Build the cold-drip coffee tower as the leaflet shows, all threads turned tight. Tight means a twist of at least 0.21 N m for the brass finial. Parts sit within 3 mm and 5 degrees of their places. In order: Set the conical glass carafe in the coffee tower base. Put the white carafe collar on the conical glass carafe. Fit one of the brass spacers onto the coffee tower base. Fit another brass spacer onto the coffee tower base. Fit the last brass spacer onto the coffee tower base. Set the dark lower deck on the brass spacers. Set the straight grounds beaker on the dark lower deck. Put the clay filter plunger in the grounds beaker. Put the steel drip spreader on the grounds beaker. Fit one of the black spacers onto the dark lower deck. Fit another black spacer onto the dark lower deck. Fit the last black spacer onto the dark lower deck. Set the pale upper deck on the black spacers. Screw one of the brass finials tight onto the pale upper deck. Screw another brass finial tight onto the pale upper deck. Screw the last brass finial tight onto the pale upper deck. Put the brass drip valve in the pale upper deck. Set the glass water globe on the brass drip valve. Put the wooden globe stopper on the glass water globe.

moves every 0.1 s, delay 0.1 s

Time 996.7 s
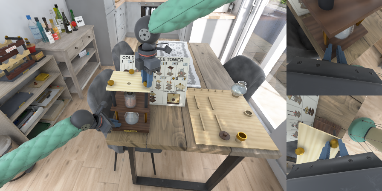C542 R504593372500600500545500411027e605473334 L467655368554570547565500424016e340639266

R500500499500511500500
hold
hold
R500500499500500501515
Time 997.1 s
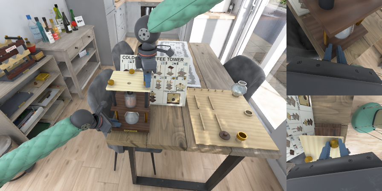C542 R504593372501600500519500402027e602469332 L467655368554570547565500424016e341639266

hold
R500500499500499500500
hold
R501499499500496500500
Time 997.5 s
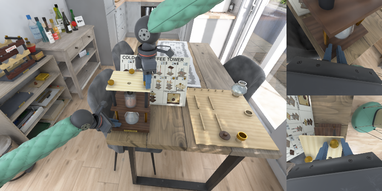C542 R504593372500600500519500402042e602469332 L467655368554570547565500424016e341639266

R502499499500477500500e508514510
R502499499500457500500
R501499499500448500500e518529516
R502499499500446500500e516529515
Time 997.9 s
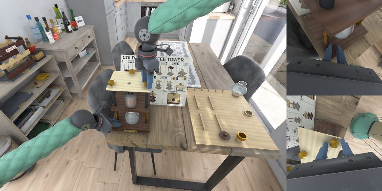C542 R504594372501600500558500419042e608477336 L468655368554570547565500424016e341640266

R501499499500446500500e514527514
R500499499500445500500
R500499499500447500500e510526512
R501499499499447500500
